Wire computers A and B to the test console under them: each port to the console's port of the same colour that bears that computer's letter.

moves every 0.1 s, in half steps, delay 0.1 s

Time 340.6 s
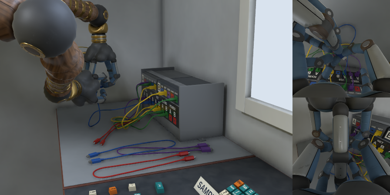C514 R456563545527517595565570469023t500479679i522500679m500521680r477500679e462506386 L458565554500600500404500527011t500515662i615500677m500484662r385500677e409478460

R500498497t500505500i494500499m500493499r506500499 L500498497
R501498499t500505500i494500499m500493499r506500499 L500498497
R500498500t500505500i494500500m500494500r506500500 L500498497
R500500500t500505500i495500500m500495500r505500500 L500498497
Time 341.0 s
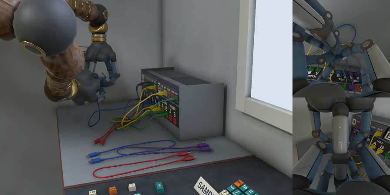C514 R456563546527517595565570469009t500485679i515500679m500513679r484500679e462505386 L458565554500600500404500527011t500515662i615500677m500484662r385500677e409478460

R500498500t500505500i495500500m500499500r505500500 L499498499t500496497m500506496
R500498503t500501499i498500499m500497498r502500499 L499498496t500499499m500502499
Rt500505497i492500496m500490495r509500496 L499498496t500501500m501500500
R500500500t500509495i486500492m500484492r514500492 L499498496t500501500m501499500
